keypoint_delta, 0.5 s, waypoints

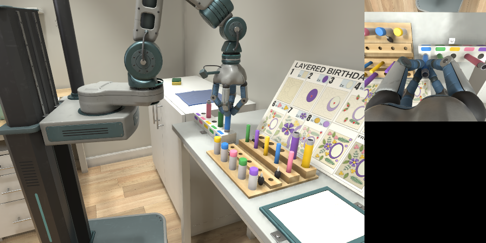R 153 284 784, 0 100 0, 42 0 91, 13, tips 0 -15 158, 16 0 157, 0 17 158, -17 0 157. Base. Camera 406, -1 38 92, 100 3 0

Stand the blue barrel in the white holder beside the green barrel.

R500527500505500512495500488t500514493i483500491m500479488r518500490 B500500500
